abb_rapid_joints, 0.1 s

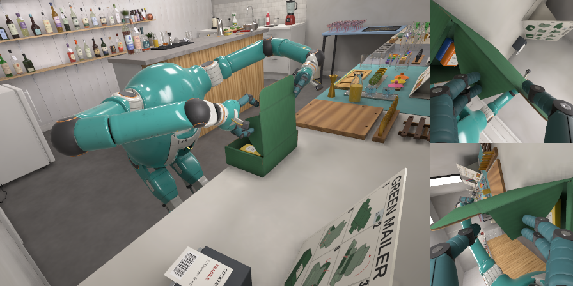R joints 107 84 -67 113 149 -37 133, 501 -50 1009, 9 92 -38, -17 -36 -92, 65, tips 0 -42 146, 12 41 147, -12 40 147. L joints 123 91 -93 95 -9 61 -49, 531 171 1006, 0 -92 -39, 58 -32 75, 64, tips 0 42 145, 12 -41 147, -12 -39 147. Torso joints 344. Base. Camera 915 -679 1326, -60 65 -47, 77 63 -11
T_ROB_R: MoveAbsJ [107.5,84.2,-67.4,113.5,148.8,-36.8,132.8], vmax, fine, tool0;
T_ROB_R: g_MoveTo 65.1;
T_ROB_R: Set_thumb [0.0,-41.7,145.6];
T_ROB_R: Set_index [11.5,41.0,146.8];
T_ROB_R: Set_middle [-11.5,39.9,146.7];
T_ROB_L: MoveAbsJ [122.7,91.3,-93.0,95.0,-8.6,60.9,-49.1], vmax, fine, tool0;
T_ROB_L: g_MoveTo 64.4;
T_ROB_L: Set_thumb [0.0,41.6,145.5];
T_ROB_L: Set_index [11.5,-40.5,146.8];
T_ROB_L: Set_middle [-11.5,-39.2,146.9];
Set_torso [344.1];
Set_base [0.0,0.0,0.0];

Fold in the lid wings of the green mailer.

T_ROB_R: MoveAbsJ [101.2,85.4,-61.4,117.8,146.1,-36.3,123.2], vmax, fine, tool0;
T_ROB_R: g_MoveTo 64.1;
T_ROB_R: Set_thumb [0.0,-41.9,145.6];
T_ROB_R: Set_index [11.5,39.1,145.8];
T_ROB_R: Set_middle [-11.5,39.2,146.7];
T_ROB_L: MoveAbsJ [120.5,96.7,-91.6,103.7,-8.1,55.6,-64.5], vmax, fine, tool0;
T_ROB_L: g_MoveTo 65.2;
T_ROB_L: Set_thumb [0.0,41.2,145.4];
T_ROB_L: Set_index [11.5,-40.9,146.8];
T_ROB_L: Set_middle [-11.5,-40.5,147.0];
Set_torso [342.7];
